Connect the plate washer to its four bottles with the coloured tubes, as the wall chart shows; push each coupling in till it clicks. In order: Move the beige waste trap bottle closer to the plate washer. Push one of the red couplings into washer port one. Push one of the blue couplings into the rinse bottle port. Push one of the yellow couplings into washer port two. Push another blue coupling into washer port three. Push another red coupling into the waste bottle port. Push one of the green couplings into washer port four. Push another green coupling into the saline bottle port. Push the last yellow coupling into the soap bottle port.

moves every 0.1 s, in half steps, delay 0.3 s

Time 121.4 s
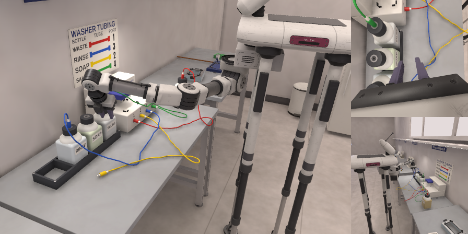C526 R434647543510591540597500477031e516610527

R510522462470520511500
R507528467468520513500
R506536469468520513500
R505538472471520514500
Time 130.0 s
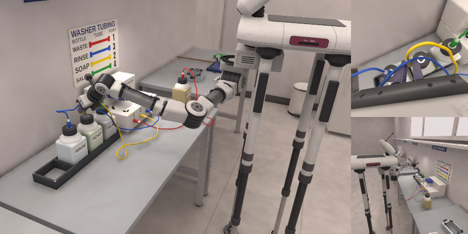C526 R403642551441569541557500582016e524628522

hold
hold
hold
hold
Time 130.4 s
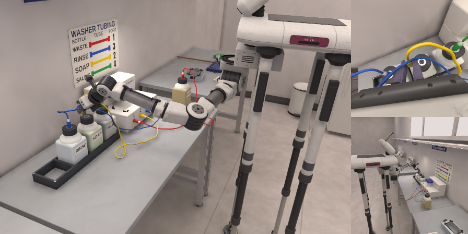C526 R402643552439568541555500583016e525630522

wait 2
R506502513
R510506528
R513510540
R514512542
R510516528
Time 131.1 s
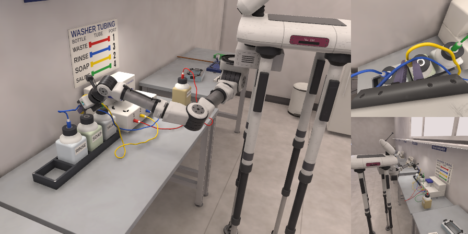C526 R403644555439568541555500583016e525630522

R503516512e506508498
R501518502e502506499
R500520500e504506499
R500522500
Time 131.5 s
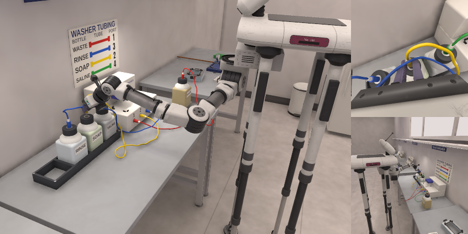C526 R405647561439568541555500583016e526633521

R502528499
R500530500
R500528500
R500526500
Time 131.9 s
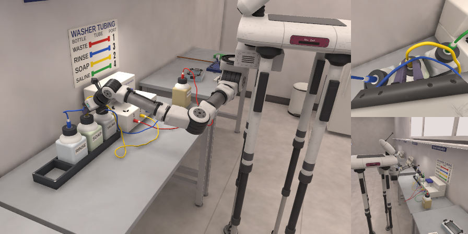C526 R405650561437566541555500583016e527635521

hold
R500512500
R500506500
hold
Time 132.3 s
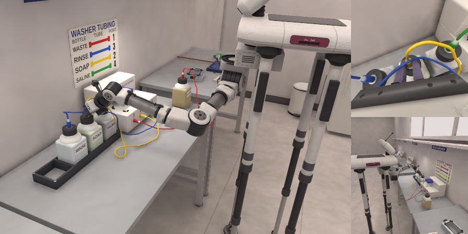C526 R405651561437566542555500583016e528636521

R500504500
hold
hold
hold
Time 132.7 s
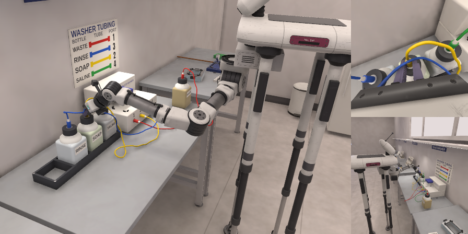C526 R405651561438567541555500583016e527636521

hold
hold
hold
hold
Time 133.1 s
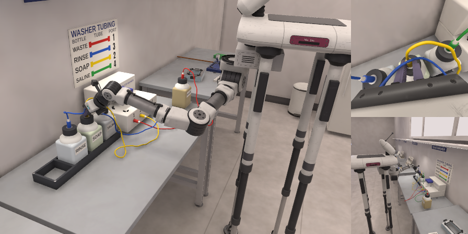C526 R405651561438567541555500583016e527635521

hold
hold
hold
hold
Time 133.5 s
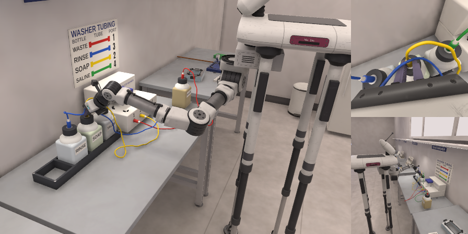C526 R405651561438567541555500583016e527635521

hold
hold
hold
hold
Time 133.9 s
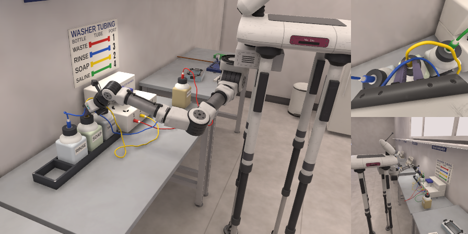C526 R405651561438567541555500583016e527635521

hold
R500504500499500498512
hold
hold
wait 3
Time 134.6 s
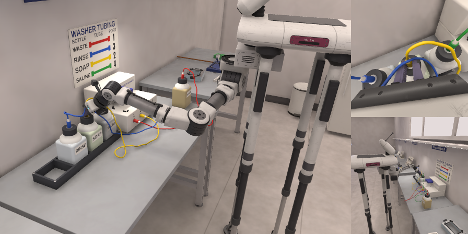C526 R405652561439567541555500583027e527635521

R502498499
R507494496
R514484490
R522474483
R531466479
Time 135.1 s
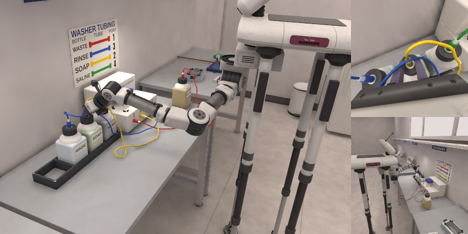C526 R406652561439568541555500583028e528635521

R535464476e530480479
R533462478
R533462478
R535462476
